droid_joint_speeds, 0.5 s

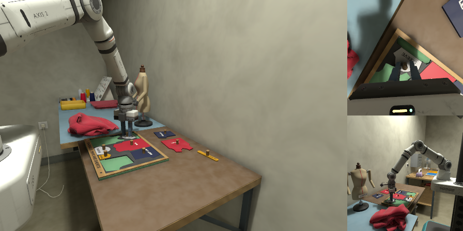R joints -45 58 86 0 36 4, 493 425 29, 0 0 -100, 66 -75 0, 24. Torso joints 578. Base. Camera 228 -401 336, 53 81 -24, 84 -55 2

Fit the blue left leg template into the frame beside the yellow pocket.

[0.07, -0.07, -0.09, 0.00, 0.16, 0.07, 0.71, 0.000, 0.000, 0.000, 0.000]
